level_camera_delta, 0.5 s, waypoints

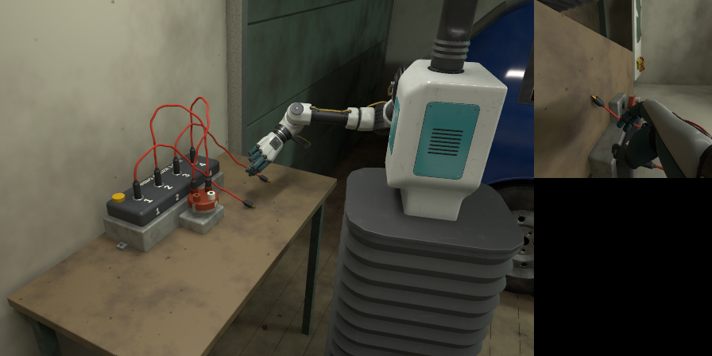R -36 639 1274, -72 69 7, -13 -4 -99, 28, tips 15 25 124, 24 69 126, 6 69 125, -10 40 66, -21 39 60. Base. Camera 1567, 1 47 88, 100 -3 0

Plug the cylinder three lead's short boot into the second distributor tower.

R553533594501487450501t500500500i500500500m500500500r500500500l500500500 B500500500
